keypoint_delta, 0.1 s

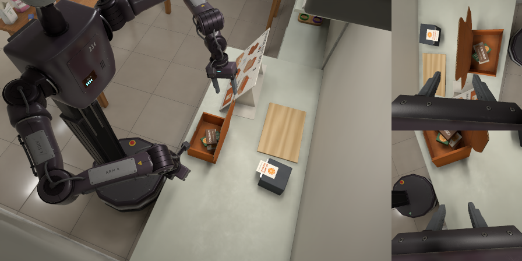R -73 999 416, 16 96 24, 83 0 -56, 46. L 115 841 699, 25 93 -27, -87 34 35, 65. Base. Camera 1996, -1 86 52, 100 1 0

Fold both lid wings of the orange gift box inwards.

R501500500499501500499501500 L501500500499500500500501500 B498485518
